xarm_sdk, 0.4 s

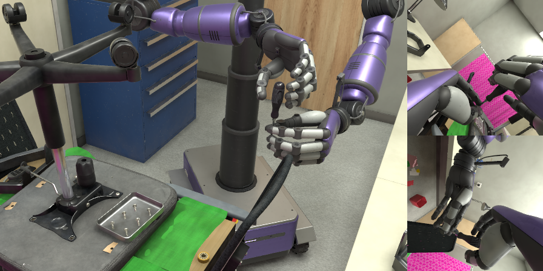R 622 -160 1051, 70 -65 -29, 69 73 3, 54, tips 26 41 217, 37 123 219, 7 122 219, -22 123 213, -48 126 191. L 625 -155 937, -18 -98 2, -98 18 0, 0, tips 26 -68 217, 37 -93 220, 7 -94 218, -21 -89 213, -49 -93 191. Camera 1647 -705 1605, -81 26 -52, 29 96 2
right.set_servo_cartesian([621.9, -160.3, 1050.9, 174.1, 73.2, 131.0])
right.set_gripper_position(276)
right.move_thumb(26.1, 41.4, 217.3)
right.move_index(36.7, 122.6, 219.0)
right.move_middle(7.3, 121.7, 219.1)
right.move_ring(-22.1, 122.9, 212.6)
right.move_little(-47.9, 126.4, 191.0)
left.set_servo_cartesian([625.0, -154.5, 936.7, 10.8, -88.6, 69.1])
left.set_gripper_position(0)
left.move_thumb(26.4, -68.0, 216.8)
left.move_index(37.2, -93.4, 219.6)
left.move_middle(6.8, -93.9, 218.1)
left.move_ring(-21.5, -89.1, 212.7)
left.move_little(-48.5, -92.9, 191.2)

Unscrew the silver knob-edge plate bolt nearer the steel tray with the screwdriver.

right.set_servo_cartesian([622.0, -159.8, 1053.3, 174.6, 71.4, 131.4])
right.set_gripper_position(268)
right.move_thumb(26.7, 45.5, 216.8)
right.move_index(36.6, 122.4, 219.0)
right.move_middle(7.3, 121.4, 219.0)
right.move_ring(-22.1, 119.9, 212.7)
right.move_little(-47.9, 123.5, 191.0)
left.set_servo_cartesian([625.0, -154.5, 936.8, 10.4, -88.6, 69.4])
left.move_thumb(29.2, -95.9, 206.3)
left.move_index(35.8, -76.7, 213.0)
left.move_middle(7.2, -87.9, 215.3)
left.move_ring(-20.9, -85.5, 211.2)
left.move_little(-48.5, -93.6, 191.2)
